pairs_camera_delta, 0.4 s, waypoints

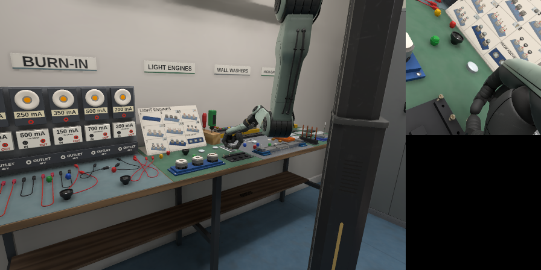R 161 79 1312, -11 95 29, -89 -23 40, 0, tips 22 44 129, 25 66 131, 8 54 78, -13 50 69. Base. Camera 1233, 2 -97 -24

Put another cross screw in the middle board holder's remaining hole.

position x=-49 y=-31 z=-56 rotation rx=-0.1 ry=-0.1 rz=+0.0 thumb thumb_x=+0 thumb_y=+4 thumb_z=-2 index index_x=+1 index_y=-4 index_z=-2 middle middle_x=+0 middle_y=+0 middle_z=+1 ring ring_x=+0 ring_y=+0 ring_z=+0 | base forward=+0 left=+0 turn_left=+0.0
